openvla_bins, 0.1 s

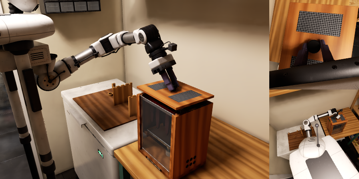R 151 -14 845, 44 90 1, -61 30 -73, 31. Base. Camera 1504, -3 -92 -38

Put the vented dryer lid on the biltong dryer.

127 130 128 128 128 128 0 128 128 128
